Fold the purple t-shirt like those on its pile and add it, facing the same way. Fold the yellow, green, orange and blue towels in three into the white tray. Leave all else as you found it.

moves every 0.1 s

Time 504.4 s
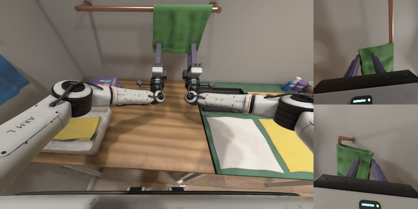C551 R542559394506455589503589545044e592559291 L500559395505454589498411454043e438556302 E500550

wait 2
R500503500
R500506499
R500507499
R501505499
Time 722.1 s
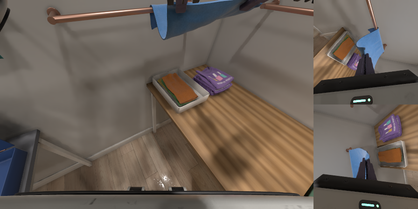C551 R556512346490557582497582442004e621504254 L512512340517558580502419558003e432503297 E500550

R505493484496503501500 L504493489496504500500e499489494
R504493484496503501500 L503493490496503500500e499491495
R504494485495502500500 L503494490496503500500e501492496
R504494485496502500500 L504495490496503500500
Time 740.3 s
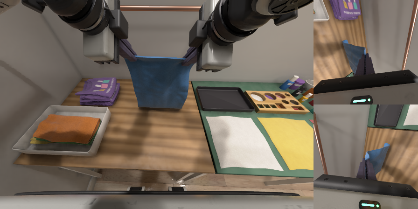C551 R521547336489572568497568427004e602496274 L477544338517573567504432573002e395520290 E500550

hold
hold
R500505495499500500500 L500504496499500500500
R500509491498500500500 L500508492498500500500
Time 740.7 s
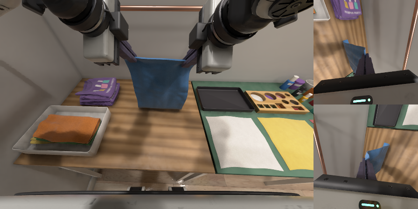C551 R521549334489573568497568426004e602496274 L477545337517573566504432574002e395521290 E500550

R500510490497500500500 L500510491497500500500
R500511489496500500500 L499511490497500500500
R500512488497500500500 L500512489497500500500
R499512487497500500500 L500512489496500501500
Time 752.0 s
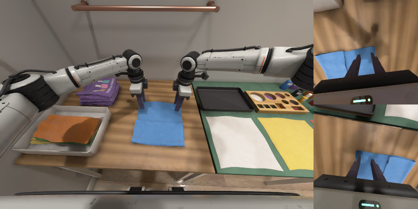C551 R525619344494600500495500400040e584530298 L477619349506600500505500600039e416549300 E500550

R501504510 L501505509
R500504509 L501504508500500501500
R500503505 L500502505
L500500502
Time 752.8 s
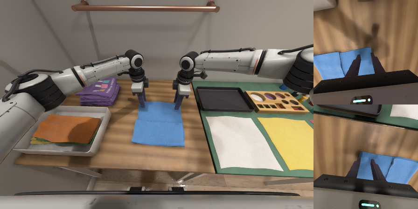C551 R525620348494600500495500400040e582532299 L477620352505600500505500600039e419550301 E500550

R500505500 L500505501
R500505501 L500505500
R500505501 L500505500
R500505500 L500505500
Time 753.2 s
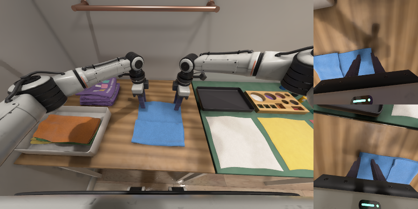C551 R525623348494600500495500400040e581533299 L477623353505600500505500600039e420551301 E500550

R500505500 L500504500
R500504500 L500504500
hold
hold
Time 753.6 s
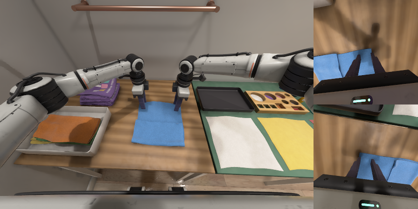C551 R525624348494600500495500400040e581534299 L477624353505600500505500600039e420552301 E500550

hold
hold
hold
L499500500
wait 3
R500501500 L500501500
R500502500 L500503500
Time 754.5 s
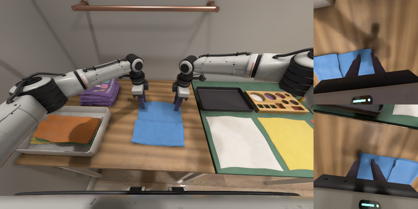C551 R525624348494600500495500400040e581534299 L477624353505600500505500600039e420552301 E500550

R500503500 L500504500
R500503500 L500504500
R500503500
R500504500 L500504500
hold
L500505500
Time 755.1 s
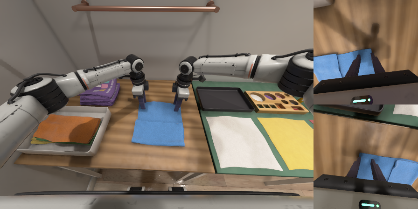C550 R525625348494600500495500400040e581534300 L477625353505600500505500600039e420552301 E500550

hold
R500504500
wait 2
R500504500500500500495 L500505499500500500495
R499504499
R500504498500500500490 L500504498500500500490
R500504497500500500490 L500504497500500500490
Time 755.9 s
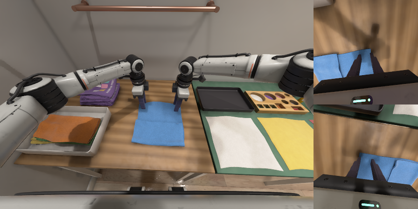C550 R525625348494600500495500400031e581534299 L477625352505600500505500600030e420552301 E500550

R500504497500500500490 L500505497500500500492
R500504498500500500497
R500504497499500500492 L500505497499500500492
L500505496
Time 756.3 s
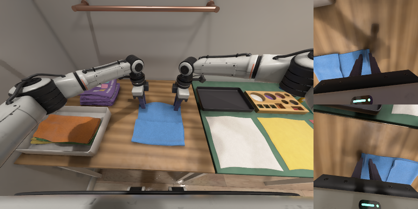C550 R525625347494600500495500400022e582534299 L477625352505600500505500600021e419552301 E500550

R500505498500500500497 L499504497499500500494
R500505497 L499505497
R500505497499500500496 L499505497500500500497
R500505496
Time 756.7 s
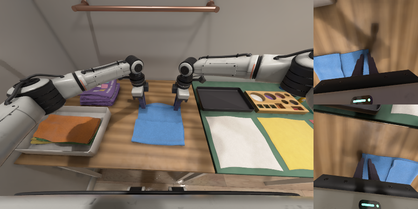C550 R525625347494600501495500400015e582534299 L477625351505600501505499600015e418552301 E500550

R500505496499500500496 L499505497499500500496
R501505496 L499505496
R501505497500500500496 L499505497499500500496
R501505496 L499505497
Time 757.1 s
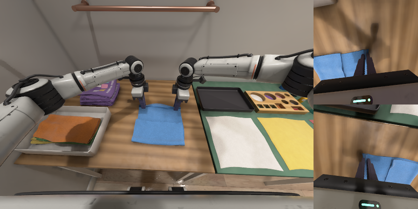C550 R525625346494600501495501400008e583534299 L477625350506600500505500600007e418553300 E500550

R501505496499500499497 L499505497500500500497
R501506496 L499505496
R501506496499500500500 L499504496
R501506495 L499505496
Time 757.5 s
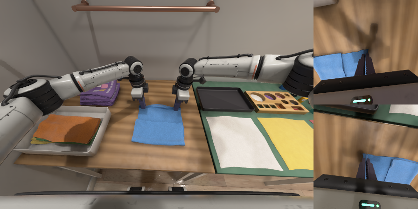C550 R525625345494600501495501400005e583534299 L477625349506600501505499600004e416553300 E500550

hold
R501506497499500500490 L499504498499500501490
R501506497
L500505499499500500500
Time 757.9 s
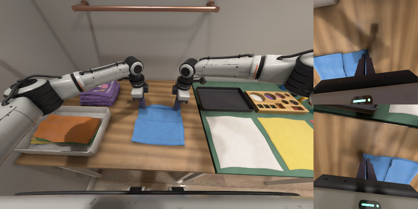C550 R525625345494600502495501400004e583534299 L477625349505600501505499600004e417553300 E500550

hold
hold
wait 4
R500501496 L499500497500500500500
R500496493501500499500 L499495494502500500500
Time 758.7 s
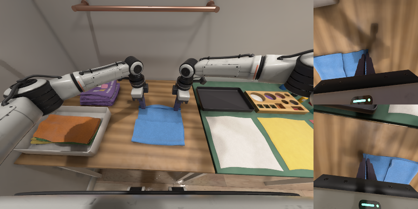C550 R525625344494600501495501400004e584533298 L477625348505600500505499600004e416553300 E500550

R500492493502500499500 L500491494503499499500
R500488493503500500500 L500488494503499499500
R500488493503500500500 L499488493503500500500
R500489492503500500500 L499488492503500500500
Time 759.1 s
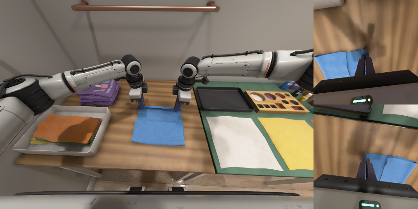C551 R524620341495600506495505400004e587530297 L477620345506600505504494600004e411551299 E500550

R499488490503500500500 L499488491503500499500
R499488489503499501500 L500489489503500499500
R499489488503499501500 L500489487503500499500
R499490486503500500500 L499489486504500499500
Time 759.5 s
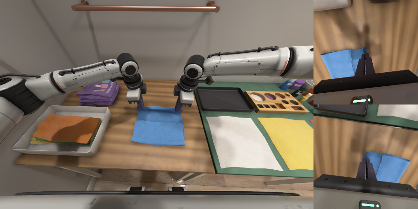C551 R524615336494599510496510401004e591526294 L477615340508599510504489599004e406549297 E500550

R499491485504500500500e508489494 L498491486504500500500
R499492484504500501500e507489494 L499492485503500500500
R499493483503500501500 L500493484503500499500
R499493483503500500500 L499494483504500499500
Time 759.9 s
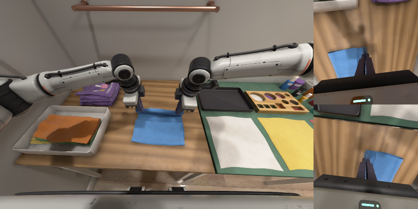C551 R524611329493598516495516401004e595522291 L476611333509598516504483598004e401548295 E500550

R498495482504500500500 L499496482504500499500
R498497482504500500500 L499498482503500500500
R499499482504499501500 L499499482503501500500
R499500482504499501500 L499500482504501499500
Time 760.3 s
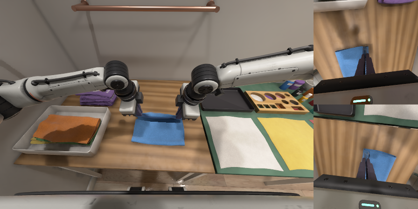C551 R523610321493597522496522403004e597520289 L476609325509597522504477597004e396549292 E500550

R499501482504500500500 L499501482504500499500
R499502482504500500500 L499502483504500499500e494499496
R499503482504500500500 L499504483504500499500
R499504483504500500500 L499504484504500499500
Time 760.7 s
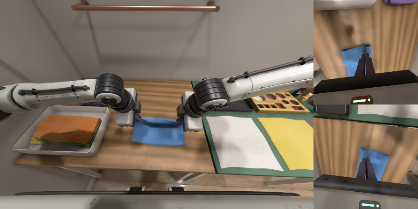C551 R522610313492596529496528404004e598520289 L475610317511595528504471596004e393549290 E500550

R498507485504499501500e497501502 L499506485504500500500
R499509486504499501500e495503503 L499509485504501500500
R499509487504500500500e495507505 L499510487504501499500
R499509489504500500500 L499510490504500499500
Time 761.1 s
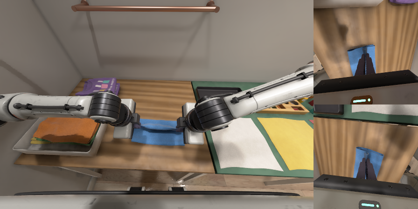C551 R522614306491594534496534406004e597522290 L475614311513593534504465594004e391552288 E500550

R500510491504500500500 L499511491503500499500
R500511492504500501500 L500511492503500499500
R500512493504500501500 L500511493504500500500
R500511495503499500500 L500510495504500500500
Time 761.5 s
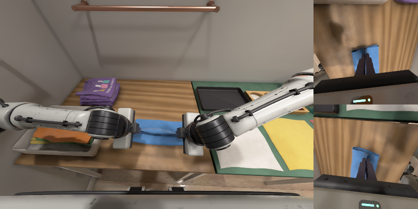C551 R522618303490592539496539408004e595527292 L475618308514591538504461592004e391556286 E500550

R500506497502499500500 L500507497
R499502498501500500500
hold
R500500501
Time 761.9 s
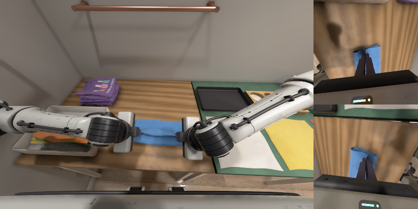C551 R521620301490591541496541409004e594529293 L475620307514590540504459591004e391557286 E500550

hold
R500500500500500500526 L500500500500500500526
R500499501 L500499501
R500497501500500500540 L500498501500500500540
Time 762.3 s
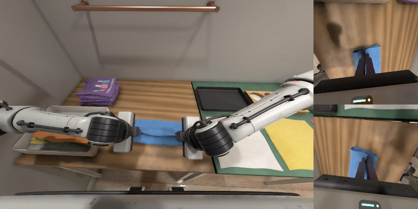C551 R521620302490591541496541409019e594529293 L475620307514591540504459591004e391557286 E500550

R501499502497500500533 L500499502498500500540
R500501502495500500500 L500500502495500501535
R500501502493500499500 L500500502493500501500
R500500502492500499500 L500500502493500501500
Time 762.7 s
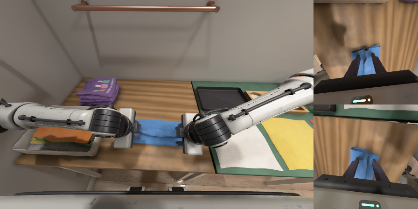C551 R521620302491593536496536407052e595527292 L474620307513593535504464593044e391556287 E500550

R500500501492501500500 L500500501492500501500
R500500500492501500500e501493498 L501500500492500501500
R500500498492500500500 L500500498492500500500
R500501496491500500500 L499501496491500500500
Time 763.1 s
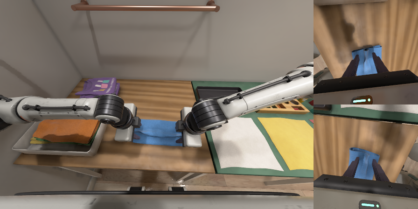C551 R521619302491597523496522403052e596524291 L475619307511597522505477597051e392554288 E500550

R500502493491500500500 L499502493491499501500
R499502490492500500493 L500502490492500501493
R499501487493500501500 L500501487493500500500
R499500483493500501488 L499501484493500500488
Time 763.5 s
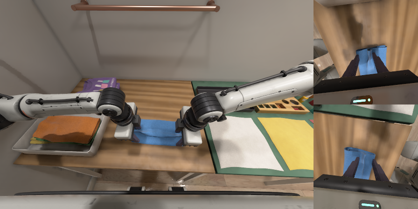C551 R521620298491599510496510401045e597524291 L474620303511599510504490599050e392554288 E500550

R500500482494500500500 L499500482494500500500
R500501482495500500496 L499500482495500500496
R499500481496500500500 L499500481496500500500
R499500482497500500500 L500500482497500500500
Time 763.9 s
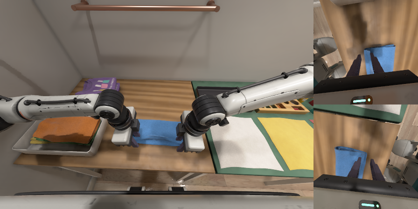C551 R521620290490600502495502400036e597525291 L474620295511599502504497600036e392555288 E500550

R499499486497500500500e498498501 L500500487497500500500
R500498492e499496500 L499499492
R500495496499500500500 L499495495
R500492497499500500497 L500491497499500501500
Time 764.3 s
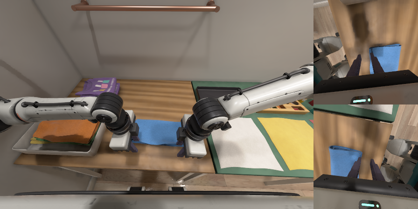C551 R521619286490600500495499400036e597524291 L474619291511599500504500600035e391555287 E500550

R500488499 L500488499
R500485500 L500485500
R500484499 L501484499e499490503
R500485499 L500485499e500489503
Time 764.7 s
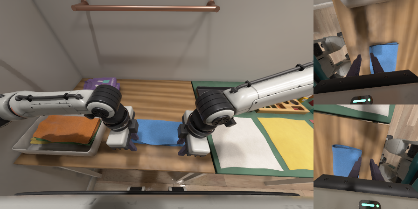C551 R521613285490600499495499400033e598521289 L474613290510599499504501600036e392552289 E500550

R500491500 L500491500
hold
hold
hold
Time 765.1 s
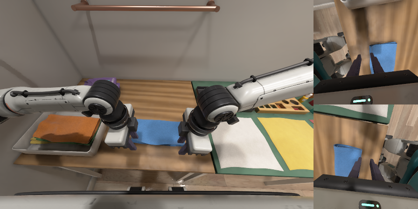C551 R521610285490600499495499400033e598519289 L474611290510600499504501600036e392550289 E500550

R508496506503501500500 L500499503
R516491512505502499503 L501498507500500500503
R520488514506503498500 L501497508
R522488515506503498504 L501498508500501501505
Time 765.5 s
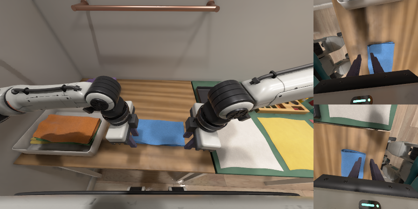C551 R528606290492599507492506401037e604518284 L474610293510600499505501600040e393549290 E500550

R523488516507503498500 L500498508
R525488516508503498500e518494480 L500498508500501501503
R526488517508504498500e520495478 L500498509
R527488518508504498500e520499477 L501499509500501501503
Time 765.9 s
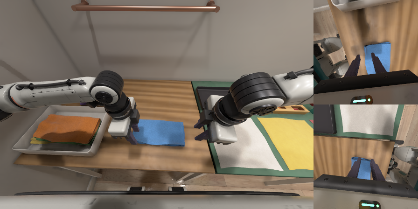C551 R539601298495598519487518403037e613516275 L474609297508600498506501600047e394549291 E500550

R529489518508504498500e520502475 L501499509
R530490517508504498503 L500499509501501501500
R530490518508504497500 L500499509501501501500
R531491519507504497504 L500500509500501501503
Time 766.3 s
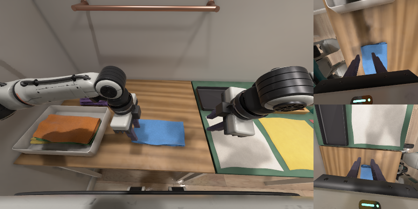C551 R552596306500595531482530406041e622518263 L474608301507600499508501600050e395548292 E500550

R532492519507504497500 L500501508
R533492518507505496500 L501501508
R533492518506505496500 L501501508
R533493518506505496500 L500501508
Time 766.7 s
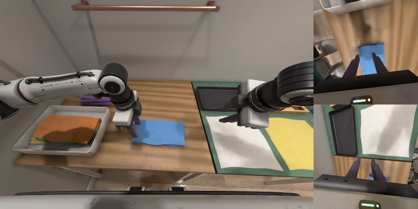C551 R567593314507592540478540411041e628523253 L475609304506600498508501600050e396548292 E500550

R533493517506505497500 L500502507
R533493516506504497503 L500502507500500500503
R532494516506504497500 L500502506
R531495516506505497500 L500502506
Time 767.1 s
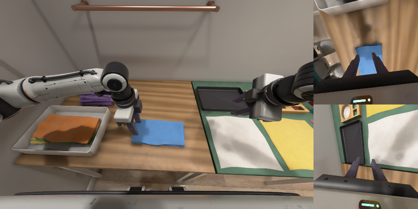C551 R582590321514587547474549417044e631528244 L475610307506600498508501600050e397548293 E500550

R529496514506504497500 L499502506
R529496514506504497500 L499502505501500500504
R528497513505504497500 L500503505
R527497512504504497500 L500503505500500500505
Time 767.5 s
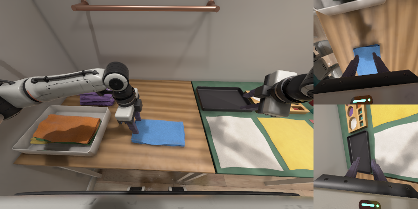C551 R595588327520583553471556423044e633532238 L475611310506600499508500600055e397549293 E500550

R525498511505503497500 L500503504
R522499510504503498500 L500502503
R513499505502502499500 L500501502
R504499502
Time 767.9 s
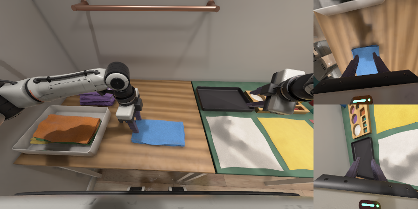C551 R602588330524580555470560426044e633534234 L474612311506600499508501600055e397549293 E500550

hold
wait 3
R499500500
hold
hold
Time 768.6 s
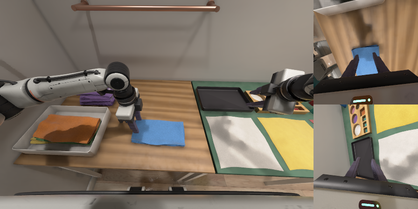C551 R602588330524580556470561426044e633534234 L474612311506600499508501600055e398549293 E500550

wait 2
R499500501 B500500501
R498500502 B500500503
R498500502500499500500 L501500500 B500500504
R498500502 L502500500 B500500505
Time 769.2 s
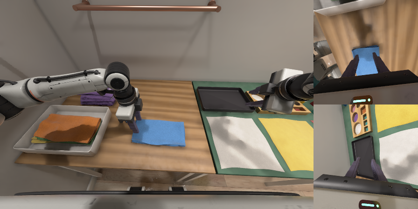C551 R602588331524580556470561426044e633533235 L475612311507600499508501600055e398549293 E500550

R498500501 L503500501500501500500 B500500507
R498500502 L504500501 B500500508
R497500502500499500500 L504500501500501500500 B500500509
R498500502 L505500501500502500500 B500500510
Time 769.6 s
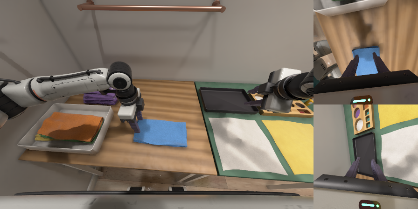C551 R601588332523580556471561426044e633533236 L476612311506600499509501600055e399549294 E500550

R498500502 L506500501500502500500 B500500512
R498500502 L507500501500502500500 B500500513
R498500502500499500500e498495502 L507500502500502500500 B500500514
R498500501 L509500502500502500500 B500500515
